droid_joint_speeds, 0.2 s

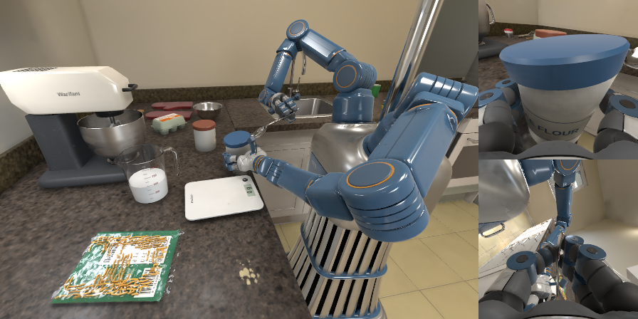R joints 59 44 34 130 33 65 -123, 279 -93 1106, -19 98 1, 44 7 90, 0, tips 0 -11 115, 16 10 119, -15 9 119. L joints 50 85 44 120 120 25 -133, 461 -49 967, 52 -84 -13, -83 -54 15, 86, tips 0 56 116, 16 -50 117, -15 -55 117. Torso joints 275. Camera 489 649 1343, -3 -87 -50, -100 4 0

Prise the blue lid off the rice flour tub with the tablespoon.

[-0.09, -0.12, 0.00, -0.07, 0.08, 0.09, 0.32, 1.00, 0.000, 0.000, 0.000, 0.000, 0.000, 0.000, 0.000, 0.000, 0.000, 0.00, 0.00, 0.00, 0.00, 0.00, 0.00, 0.00, 0.38, 0.000, 0.000, 0.000, 0.000, 0.000, 0.000, 0.000, 0.000, 0.000, 0.000]
